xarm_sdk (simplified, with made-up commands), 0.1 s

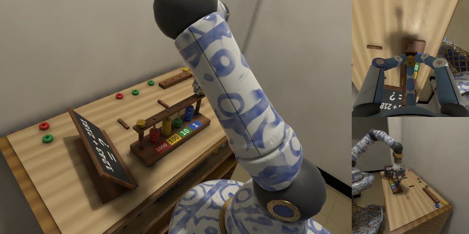R 438 -257 155, 0 -1 -100, -92 40 0, 20, tips 0 -18 146, 15 9 146, -15 9 146. Base. Camera 75 305 570, 49 -59 -64, -71 -70 10
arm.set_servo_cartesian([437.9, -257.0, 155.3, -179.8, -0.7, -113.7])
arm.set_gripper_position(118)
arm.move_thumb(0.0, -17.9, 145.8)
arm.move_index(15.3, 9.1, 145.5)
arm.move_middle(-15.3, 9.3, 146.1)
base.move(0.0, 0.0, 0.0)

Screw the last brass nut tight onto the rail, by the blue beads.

arm.set_servo_cartesian([437.9, -257.0, 156.9, -179.8, -0.7, -112.7])
arm.set_gripper_position(31)
arm.move_thumb(0.0, -9.0, 142.0)
arm.move_index(4.8, 3.4, 140.2)
arm.move_middle(-4.7, 0.0, 139.7)
